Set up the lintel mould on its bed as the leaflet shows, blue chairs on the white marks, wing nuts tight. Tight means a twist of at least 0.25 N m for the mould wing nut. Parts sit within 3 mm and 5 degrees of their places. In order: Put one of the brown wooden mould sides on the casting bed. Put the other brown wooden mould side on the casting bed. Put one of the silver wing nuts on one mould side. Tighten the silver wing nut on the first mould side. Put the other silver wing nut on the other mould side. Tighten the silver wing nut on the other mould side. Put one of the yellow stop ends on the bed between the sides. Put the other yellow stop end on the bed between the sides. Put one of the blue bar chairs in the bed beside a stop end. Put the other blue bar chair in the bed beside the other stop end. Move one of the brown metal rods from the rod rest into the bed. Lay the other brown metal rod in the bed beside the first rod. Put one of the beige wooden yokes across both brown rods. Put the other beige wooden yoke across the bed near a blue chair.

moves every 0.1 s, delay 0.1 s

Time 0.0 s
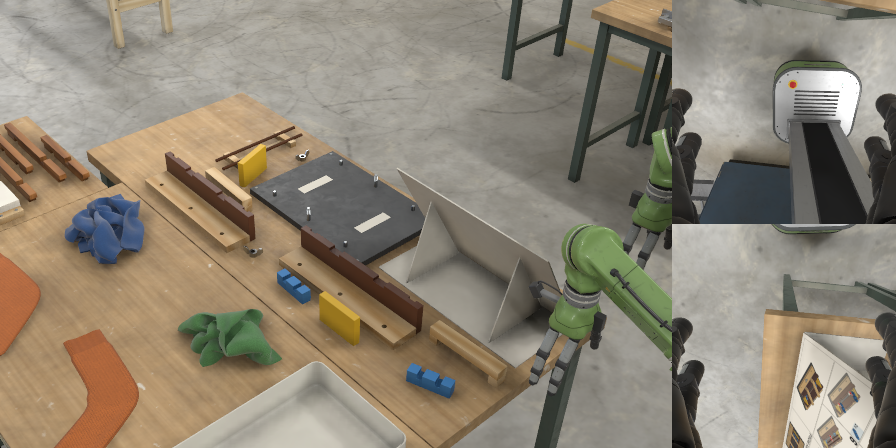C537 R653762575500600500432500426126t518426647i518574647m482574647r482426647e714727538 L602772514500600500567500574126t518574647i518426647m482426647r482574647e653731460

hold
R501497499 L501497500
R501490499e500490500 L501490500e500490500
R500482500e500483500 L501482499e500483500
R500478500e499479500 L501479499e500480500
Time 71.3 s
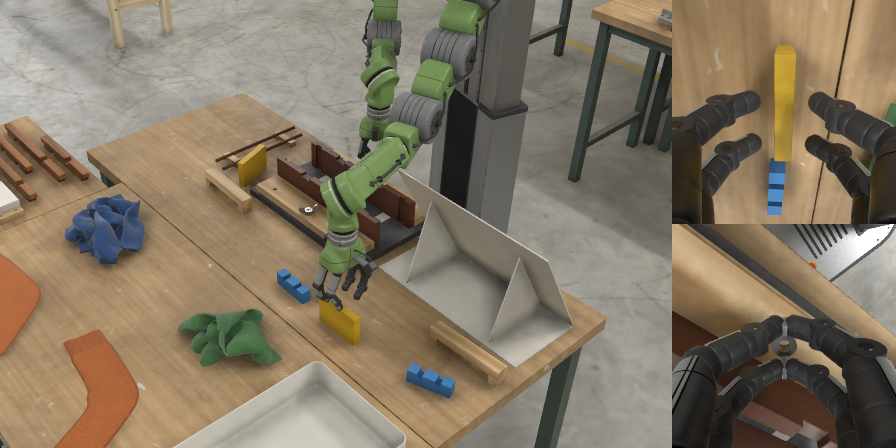C537 R528797713500600500598500480000t519494646i518508646m482507646r482493645e535742789 L504791579500600500425500434033t519525646i518475647m482475646r482525647e544723645

R500509501
R500511501499500500500
R500510502499503500500
R501506502500514500500
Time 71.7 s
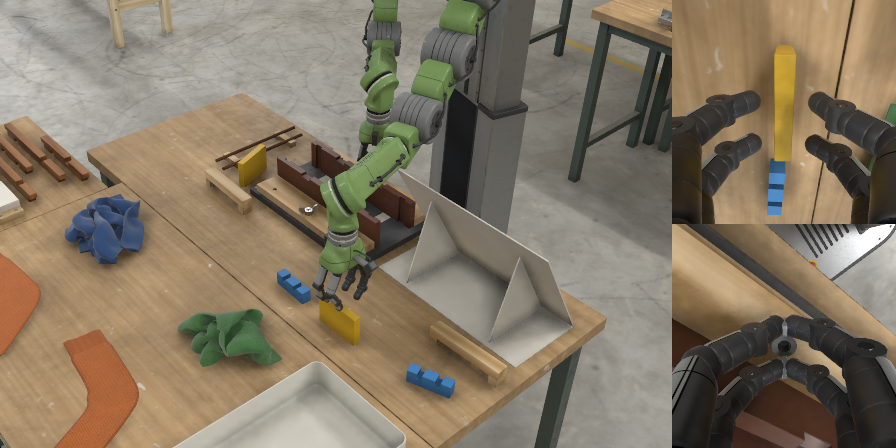C537 R528801712501600499598499480000t519494646i518508646m482507646r482493645e535743790 L504791579500600500425500434033t519525646i518475647m482475646r482525647e544723645

R501502501500528500500
R501500501500541500500
R501500501499546500500
R501500501499531500500
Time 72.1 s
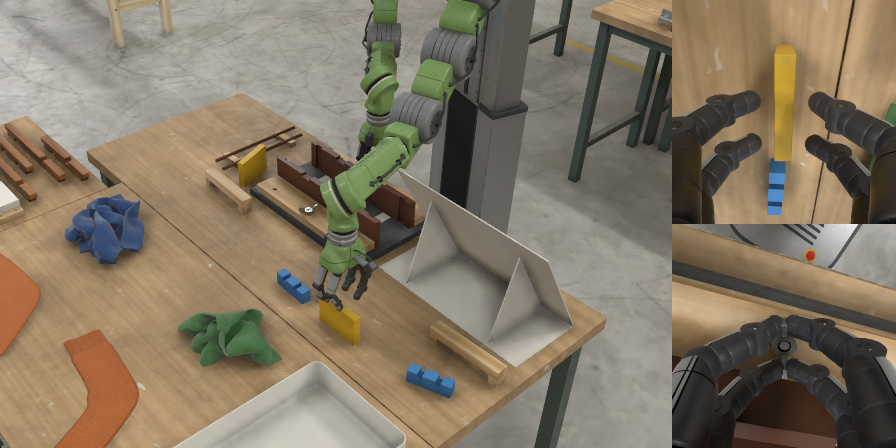C537 R528802713500600499574499433000t519494646i518507646m482507646r482493645e535745790 L504791579500600500425500434033t519525646i518475647m482475646r482525647e544723645

hold
R501500501500502500500
hold
hold
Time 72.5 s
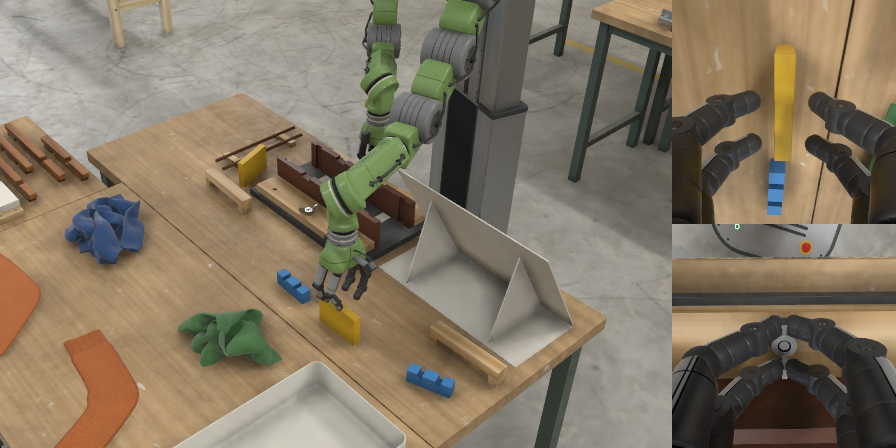C537 R528802713500600499566499425000t519494646i518507646m482507646r482493645e535745790 L504791579500600500425500434033t519525646i518475647m482475646r482525647e544723645

R501499501t500517491i500474485m500476486r500523487
R501498501t500506497i500490496m500491496r500508496
Rt500499500i500501500m500501500r500499500
Rt500499500r500499500
Rt500499500i500502500m500502500r500499500
Rt500499499i500502499m500502499r500499499
R500496501t500494500i500506500m500506500r500495500
R500493503499500501500t500491499i500507500m500507500r500492500
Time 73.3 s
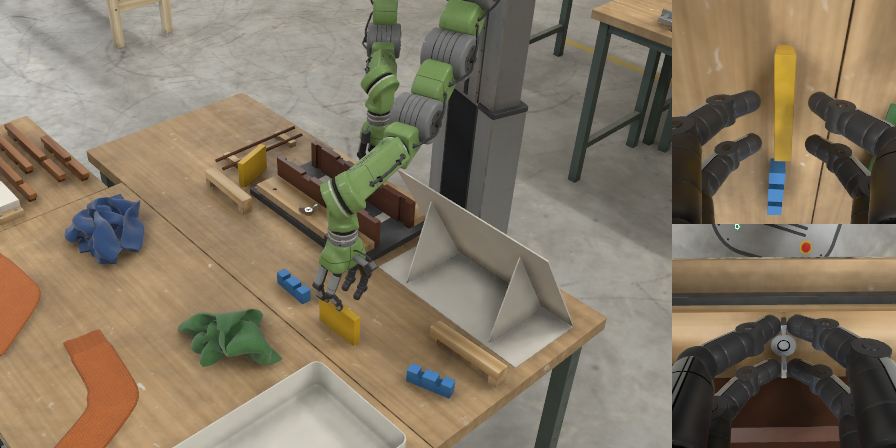C537 R528802713500600499566499425004t519491646i518510646m482510646r482490646e535745790 L504791579500600500425500434033t519525646i518475647m482475646r482525647e544723645

R499491512495501506500t500493500m500506501r500493501
R499491520492502511500r500497500
R499494517494501508500r500499500
R500498508497500503500m500501500
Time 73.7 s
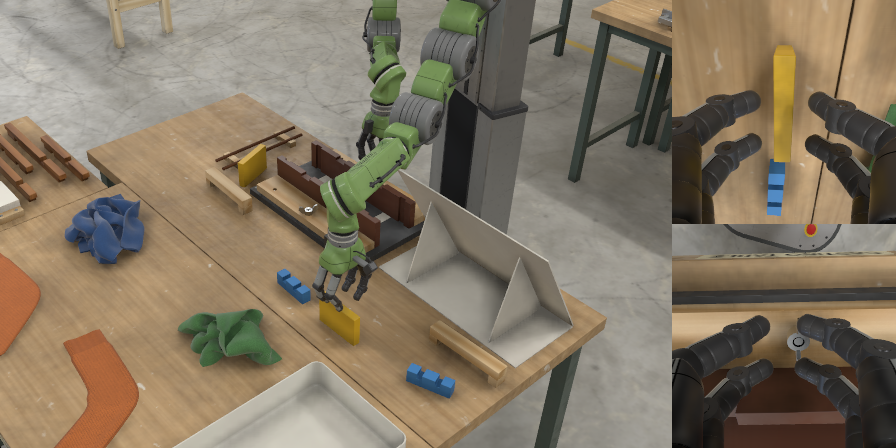C537 R527798718490599491565500424019t519483646i518518647m482516646r482483646e535744800 L504791579500600500425500434033t519525646i518475647m482475646r482525647e544723645

hold
hold
hold
hold
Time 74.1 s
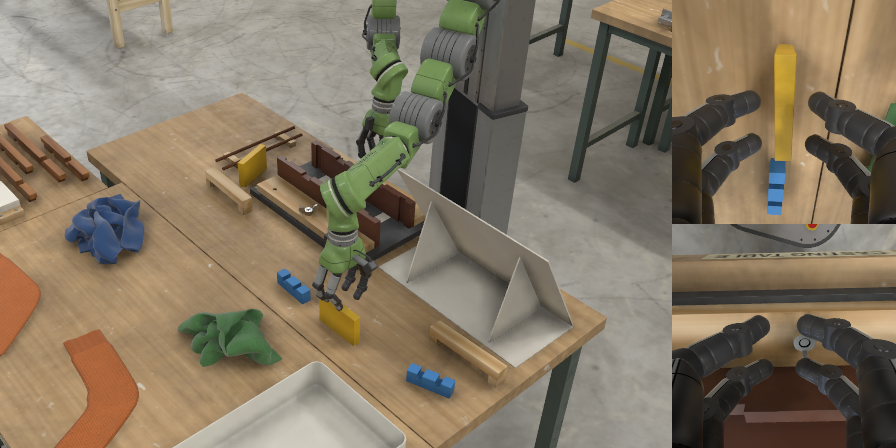C537 R527798718490599491565500424019t519483646i518517647m482517646r482483646e534744801 L504791579500600500425500434033t519525646i518475647m482475646r482525647e544723644

Rt500504501i500499501m500500501r500500501
Rt500516501i500499504m500500505r500504502
Rt500536497i500494507m500495507r500503508
Rt500551485i500495507m500495507r500502509
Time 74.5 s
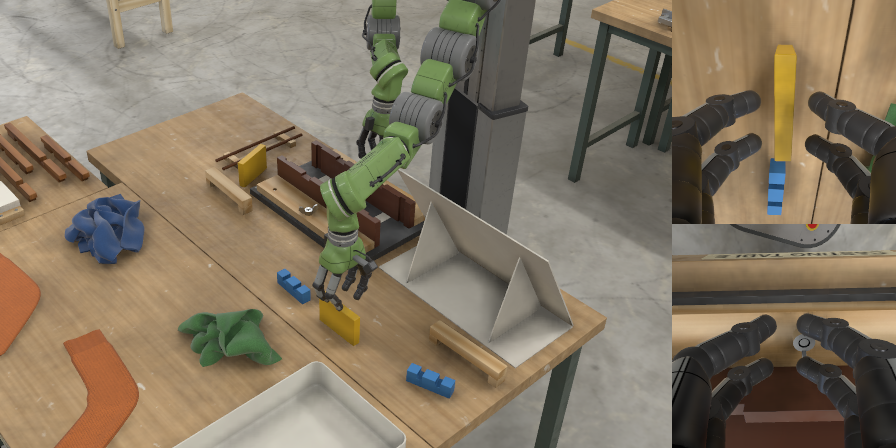C537 R527798718490599491565500424003t519498648i518517651m482518651r482484650e534744801 L504791579500600500425500434033t519525646i518475647m482475646r482525647e544723645

Ri500494504m500493504r500506505
Rt500528485i500492501m500494501
Rt500523483i500486499m500495500r500505500
Rt499513490i500491500m500496499r500503500
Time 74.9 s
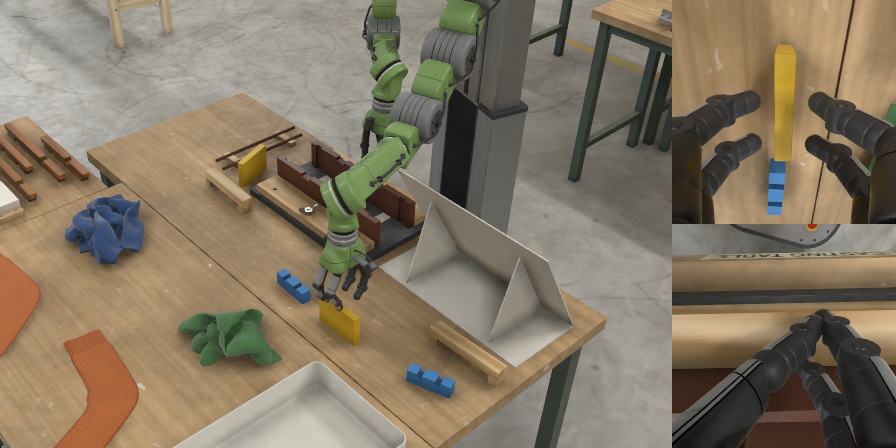C537 R527798718490599491565500424000t519522644i518531657m482511655r482489655e534744801 L504791579500600500425500434033t519525646i518475647m482475646r482525647e544723645

Rt496506494i500477491m500488490r500511491
Rt490491500i500475475m500494476r500506475
Rt484478503i500477458m500501461r500502460
Rt486478503i500484459m500506460r500496459
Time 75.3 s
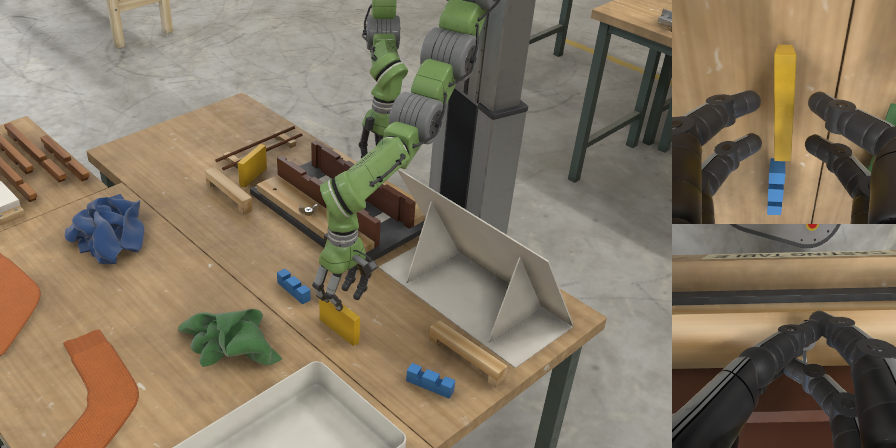C537 R527798718490599491565500424000t509514644i518520643m482505635r482494636e534744801 L504791579500600500425500434033t519525646i518475647m482475646r482525647e544723645

Rt493485501i500491468m500505476r500496476
Rt496494499i500504487m500504489r500496491
Rm500502497r500497497
Rt499500500i500502498r500498497
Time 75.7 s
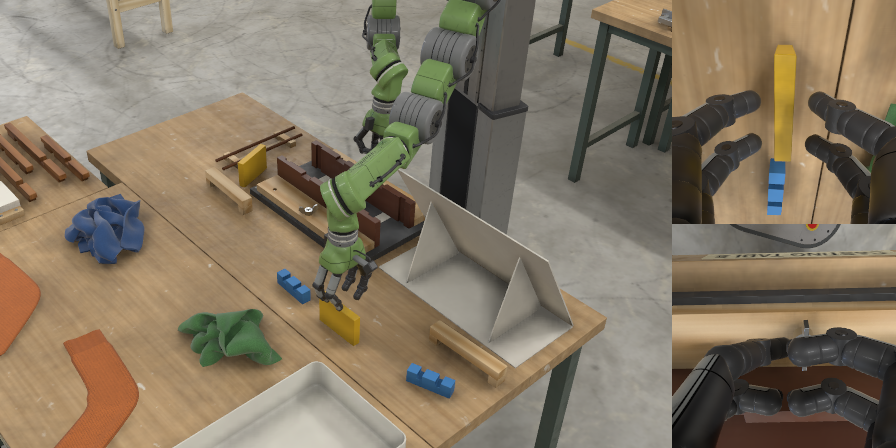C537 R527798718490599491565500424000t500498646i518512610m482511609r482490611e534744801 L504791579500600500425500434033t519525646i518475647m482475646r482525647e544723645

R502503501i500501499r500499497
R506510502i500500499
R513511499t500499501
R520506493t500500501
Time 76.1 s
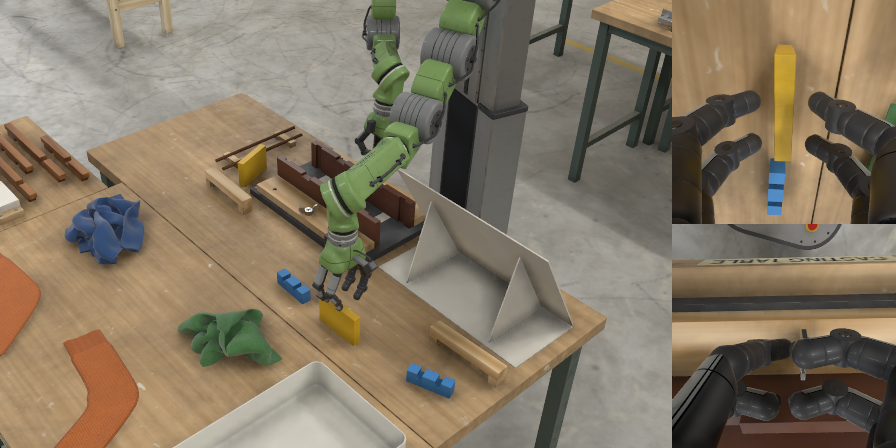C537 R529801718489599491565500424000t500499646i518512609m482511609r482489608e534744801 L504791579500600500425500434033t519525646i518475647m482475646r482525647e544723645

R517501484t500501501i500499499
R507499474
R493499473t501505499
R478499480t500506498
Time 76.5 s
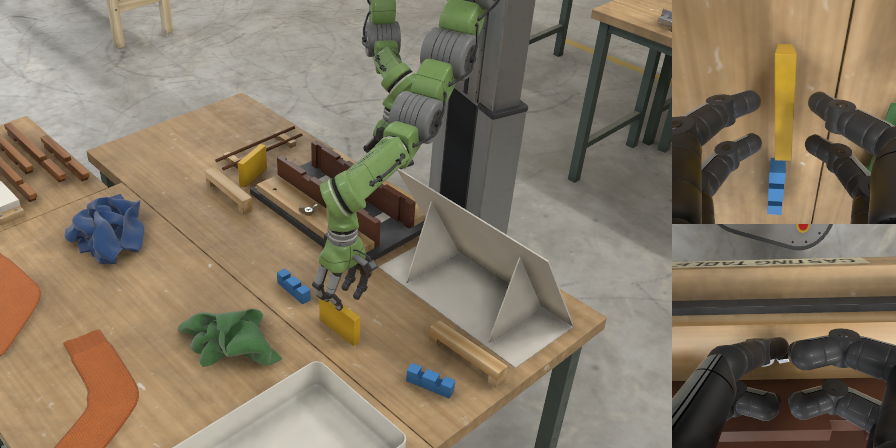C537 R532802709489599491565500424000t501498648i518511608m482511609r482489608e534746791 L504791579500600500425500434033t519525646i518475647m482475646r482525647e544723645

R470500495t499504498
R471500512
R481500526
R497501534t499497501
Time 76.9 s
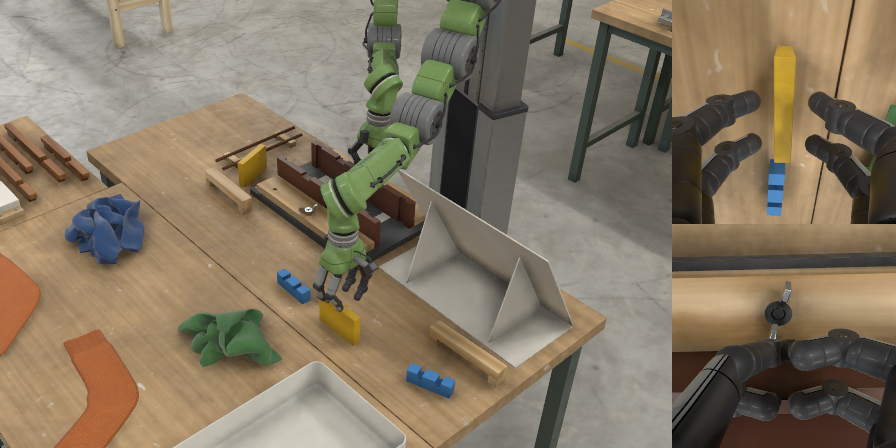C537 R522801711490599490565499424000t500506644i518511608m482511609r482489608e535745794 L504791578500600500425500433033t519525646i518475647m482475646r482525647e544723645

R514502530
R527502519t500495502
R531501503t500496502 L501499501
R527501485t501496501
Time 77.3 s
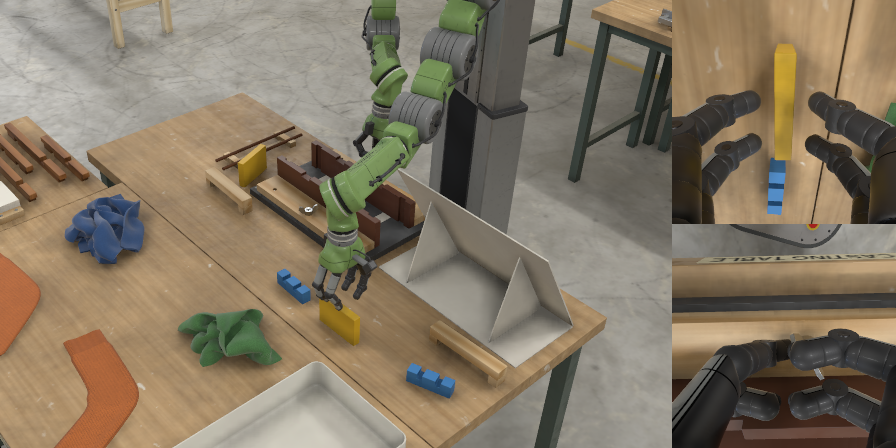C537 R529802718489599490565500424000t499500647i518511608m482511609r482489608e534745801 L503791579500600500425500434033t519525646i518475647m482475646r482525647e544723645

R514500474
R498500470
R483499477
R471499490
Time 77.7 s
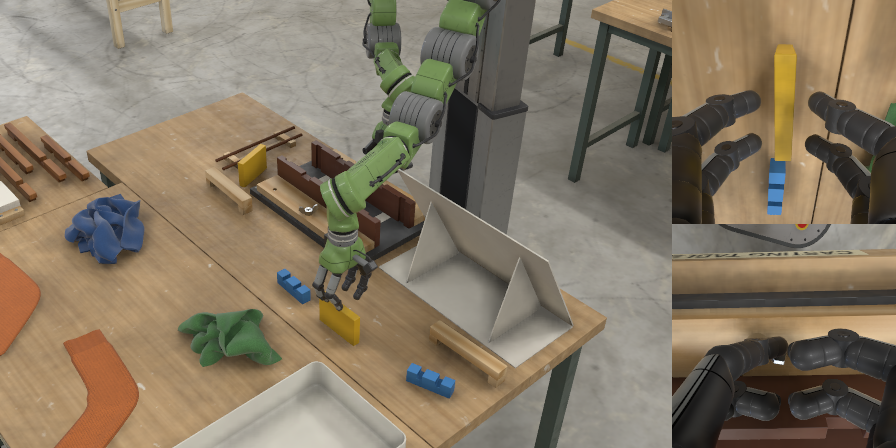C537 R532802708489599491565500424000t501497648i518511608m482511609r482489608e534746792 L504791579500600500425500434033t519525646i518475647m482475646r482525647e544723645

R470499508t499502499
R476500524t499501500
R491501532t499499501
R509502532t499496502
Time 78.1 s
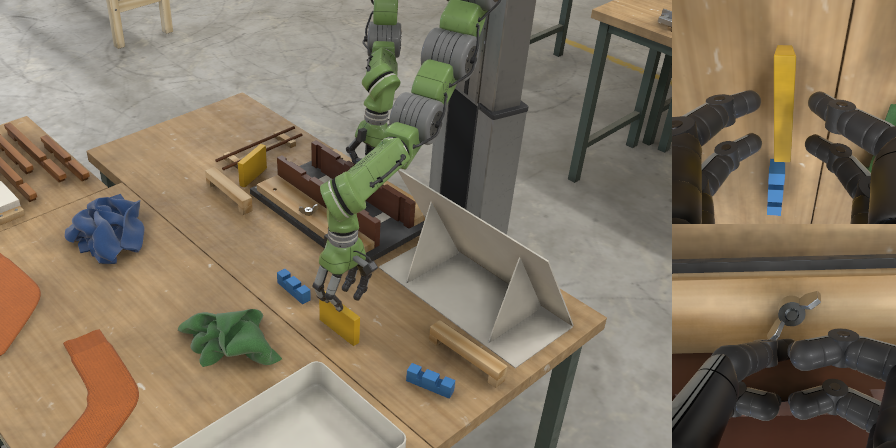C537 R522801713490599490565499424000t500504645i518511608m482511609r482489608e535745796 L504791579500600500425500434033t519525646i518475647m482475646r482525647e544723645

R524502523t499495502
R532502508t500495502
R529501490t500497501
R518500476t501499501
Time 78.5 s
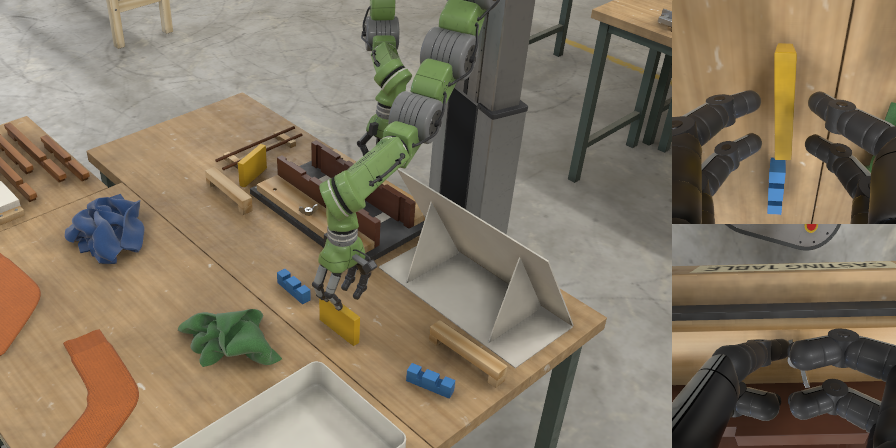C537 R532802717489599491565500424000t499496648i518511608m482511609r482489608e533745799 L504791579500600500425500434033t519525646i518475647m482475646r482525647e544723645

R502500471
R486500474t501503499
R474499485t500505498
R469499502t499505498
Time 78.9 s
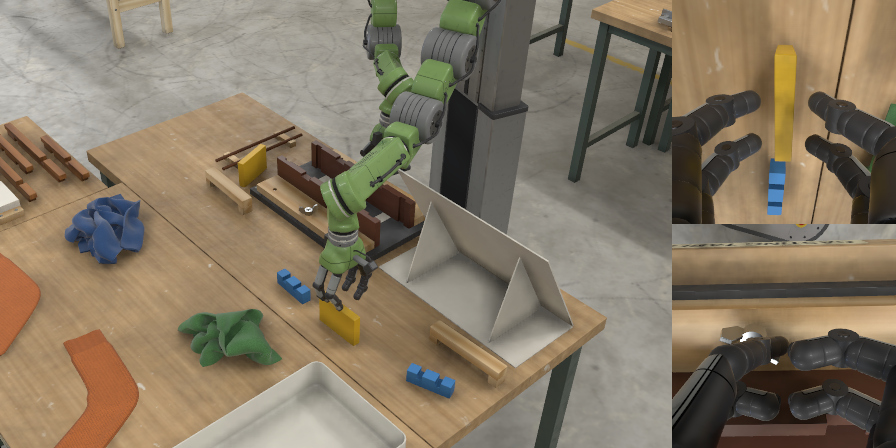C537 R530802706490599491565500424000t501498648i518511608m482511609r482489608e534746790 L504791579500600500425500434033t519525646i518475647m482475646r482525647e544723645

R474500519t499502499
R487501532t499499500
R504502533
R520502527
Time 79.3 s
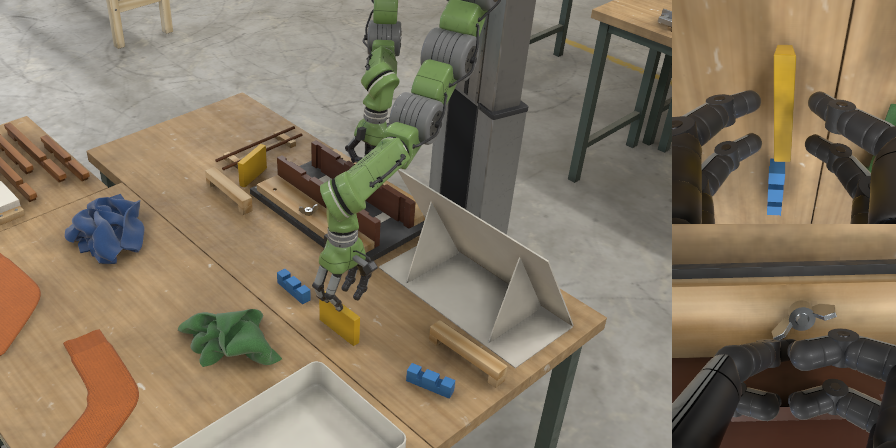C537 R522802714490599490565499424000t500505645i518511608m482511609r482489608e535746795 L504791579500600500425500434033t519525646i518475647m482475646r482525647e544723645

R529502512t500495502
R531501495t500496501
R522500480
R508499471
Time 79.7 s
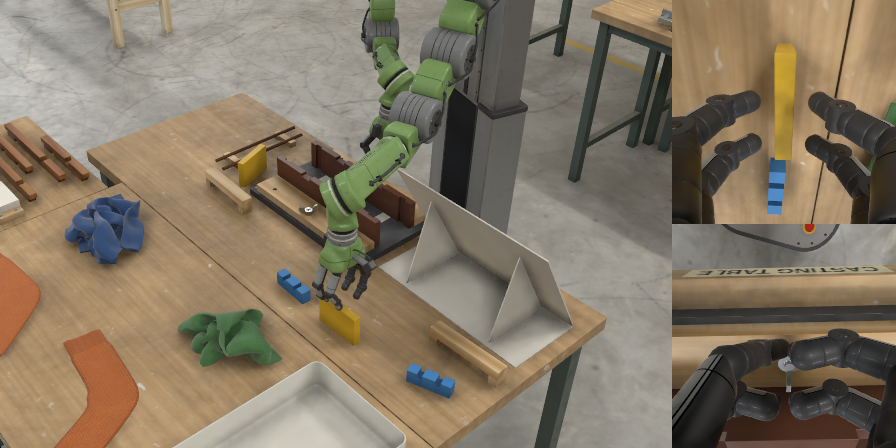C537 R533803715489599491565500424000t499496648i518511608m482511609r482489608e533746797 L504791579500600500425500434033t519525646i518475647m482475646r482525647e544723645

R491499472
R476499481
R470500497t500503499
R472500515t500501500
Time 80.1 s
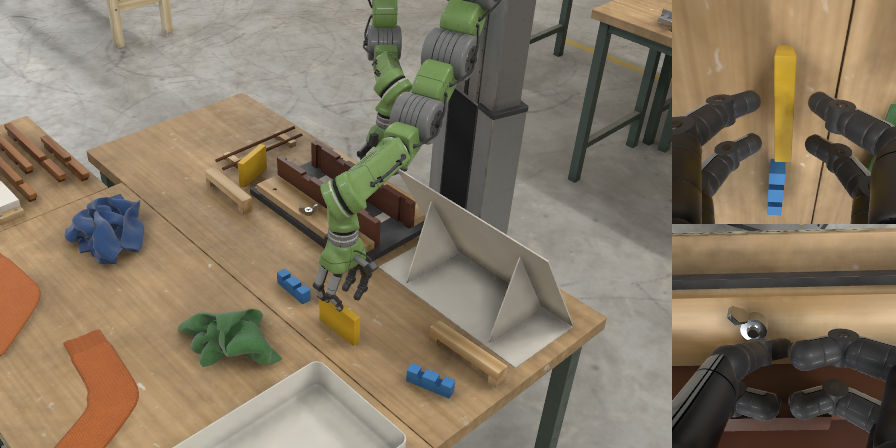C537 R528803706490599491565500424000t500500646i518511608m482511609r482489608e534746789 L504791578500600500425500434033t519525646i518475647m482475646r482525647e544723645

R483501528t500499500
R499501534t500497502
R515502530t500495502
R528502517t500495503
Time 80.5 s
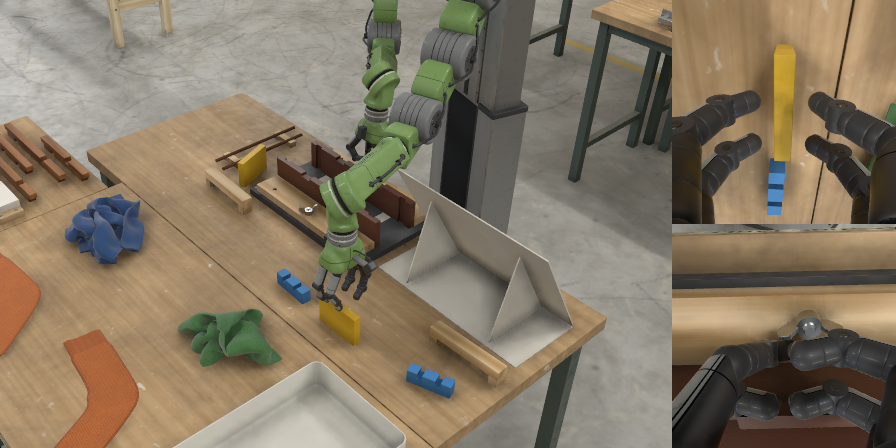C537 R524803717490599490565499424000t500502646i518511608m482511609r482489608e535745800 L503791579500600500425500434033t519525646i518475647m482475646r482525647e544723645

R527498504t500496502
R514490495
R503488492
Rt501504499
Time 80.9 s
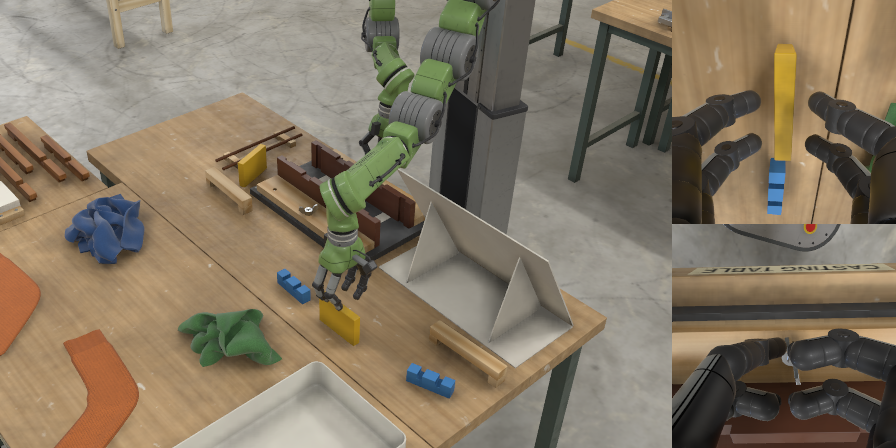C537 R531800716489599491565500424001t500494649i518511608m482511609r482489608e534745799 L504791579500600500425500434033t519525646i518475647m482475646r482525647e544723645

Rt501505498
Rt500504498
Rt500505498
Rt501499500i500501504m500501503r500499504
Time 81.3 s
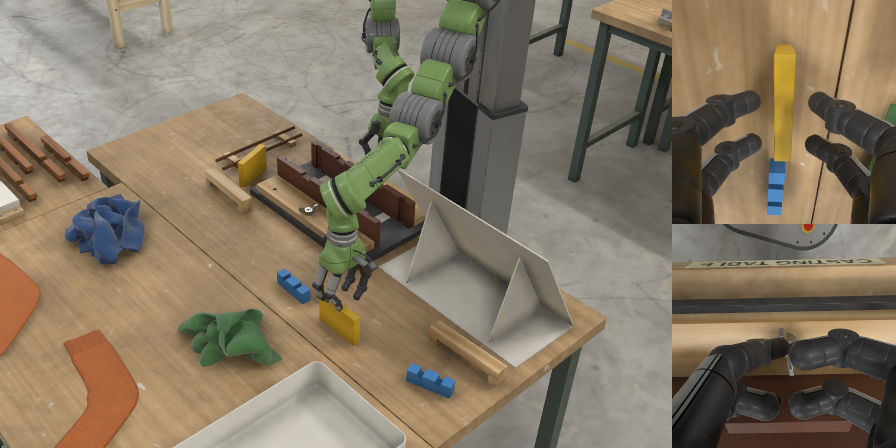C537 R531800716489599491565500424000t500498648i518511608m482511609r482489608e534745799 L504791579500600500425500434033t519525646i518475647m482475646r482525647e544723645

R501499501t504482505i500509521m500510521r500490521
Rt510458506i500533537m500533537r500467537
Rt514441501i500550534m500550534r500450534
Rt513448495i500553517m500553517r500447517
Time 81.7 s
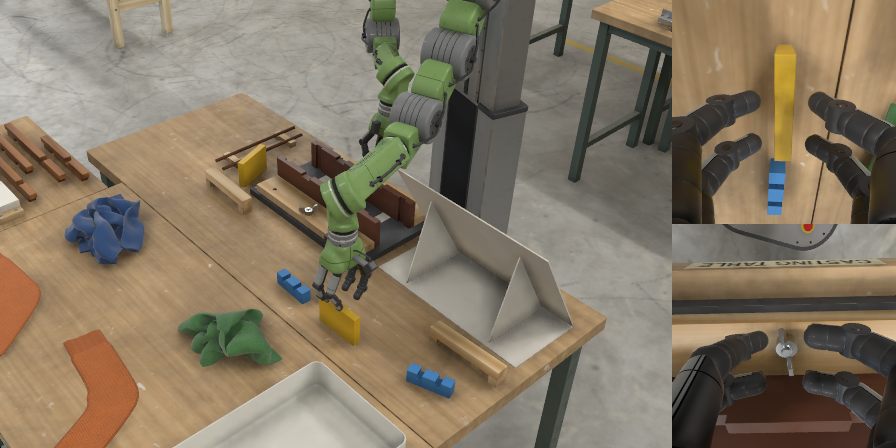C537 R531799716490599491565500424063t509460654i518539644m482539644r482461644e534745799 L504791579500600500425500434033t519525646i518475647m482475646r482525647e544723645

Rt508467493i500534503r500466503
Rt505485495i500516498r500483498
Rm500505499
hold
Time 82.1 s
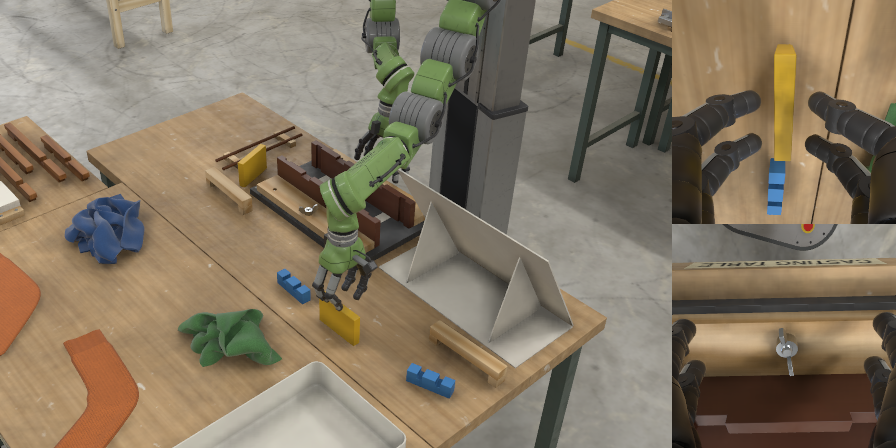C537 R531799716490599491565500424126t517427647i518573647m482573647r482427647e534745799 L504791579500600500425500434033t519525646i518475647m482475646r482525647e544723645

Rt501501499i500498500m500498500r500502500
Rt500515504i500486504m500486504r500514504
Rt500522506i500486504m500486504r500514504
Rt500522506i500486504m500486504r500514504
Rt500522504i500486503m500486503r500514503
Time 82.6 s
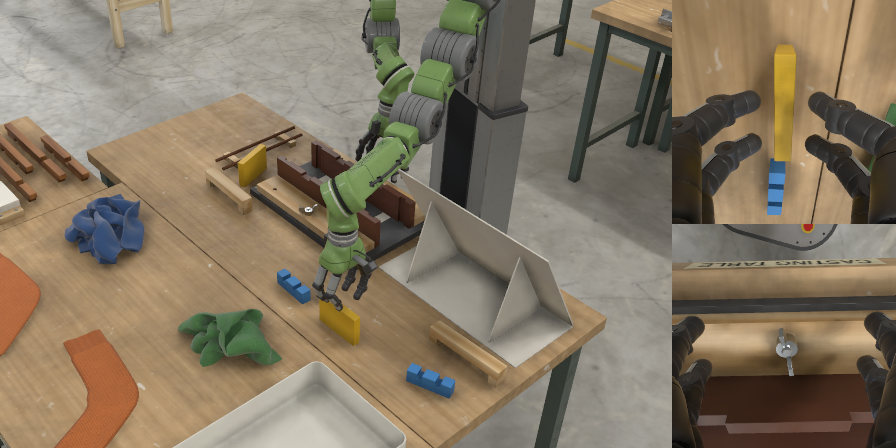C537 R531799716490599491565500424103t518443651i518562650m482562650r482437650e534745799 L504791579500600500425500434033t519525646i518475647m482475646r482525647e544723645

Rt500523502i500486502m500486502r500514502
Rt500518501i500486502m500486502r500514502
Rt500513499i500486501m500486501r500514501
Rt500507498i500486500m500486500r500514500
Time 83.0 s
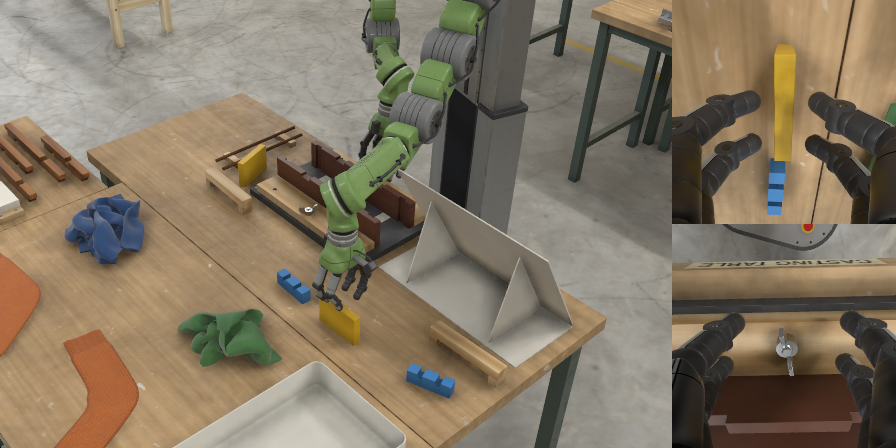C537 R531799716490599491565500424062t518468654i518546653m482546653r482453652e534745799 L504791579500600500425500434033t519525646i518475647m482475646r482525647e544723645

Rt500506498i500486500m500486500r500514500
Rt500508497i500486499m500486499r500514499
Rt500509496i500486498m500486498r500514498
Rt500508496r500511498
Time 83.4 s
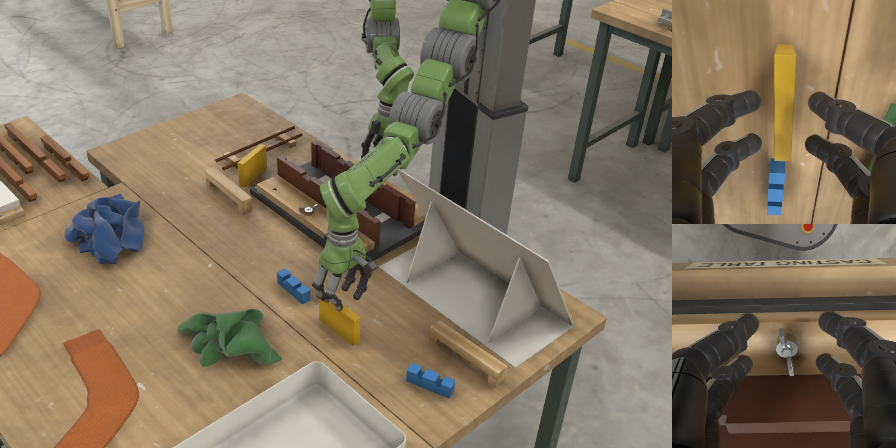C537 R531799716490599491565500424036t518477651i518530652m482530652r482470652e534745799 L504791579500600500425500434033t519525646i518475647m482475646r482525647e544723645

R497499497501495501500t500506497i500487495m500487495r500513495
R491499491502485502500t500503498
R490501490501483502500i500494496
R495506494500490501500
